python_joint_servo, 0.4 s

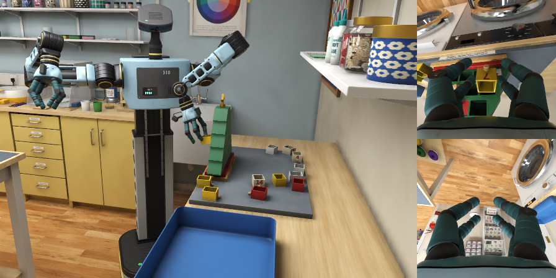R joints 130 93 -100 117 85 -99 -51, 424 -441 1180, 40 -12 -91, 30 95 0, 22, tips 18 -19 131, 19 20 131, -19 19 131, -19 -19 131. L joints 128 19 -127 136 91 -73 67, 335 135 994, 27 33 -91, -77 64 0, 48, tips 19 32 131, 19 -32 131, -19 -26 133, -19 26 133. Torso joints 743. Base. Camera 1660 -269 1417, -91 30 -30, 31 95 2
right.servo_j([2.261, 1.623, -1.739, 2.047, 1.491, -1.722, -0.883])
right.gripper.move(0.022)
right.move_thumb(0.018, -0.019, 0.131)
right.move_index(0.019, 0.020, 0.131)
right.move_middle(-0.019, 0.019, 0.131)
right.move_ring(-0.019, -0.019, 0.131)
left.servo_j([2.233, 0.334, -2.212, 2.381, 1.584, -1.280, 1.167])
left.gripper.move(0.048)
left.move_thumb(0.019, 0.032, 0.131)
left.move_index(0.019, -0.032, 0.131)
left.move_middle(-0.019, -0.026, 0.133)
left.move_ring(-0.019, 0.026, 0.133)
torso.move(0.743)
base.move(0.000, 0.000, 0.000)

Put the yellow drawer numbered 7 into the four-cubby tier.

right.gripper.move(0.023)
right.move_ring(-0.019, -0.020, 0.131)
left.servo_j([2.245, 0.376, -2.248, 2.382, 1.555, -1.276, 1.130])
left.move_middle(-0.019, -0.012, 0.130)
left.move_ring(-0.019, 0.012, 0.130)
